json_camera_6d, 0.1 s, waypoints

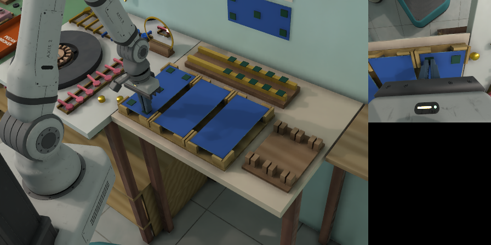R -116 -49 1361, 11 70 71, -76 -40 51, 5. Base. Camera 962, -11 -70 -71
{"arm": {"position": [-0.116, -0.049, 1.361], "rotation": [-0.636, 0.597, -0.489, -0.764, -0.399, 0.507], "gripper": 0.005}, "base": [0.000, 0.000, 0.000]}

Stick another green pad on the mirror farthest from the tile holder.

{"arm": {"position": [-0.103, -0.068, 1.357], "rotation": [-0.636, 0.597, -0.489, -0.764, -0.393, 0.512], "gripper": 0.034}, "base": [0.000, 0.000, 0.000]}
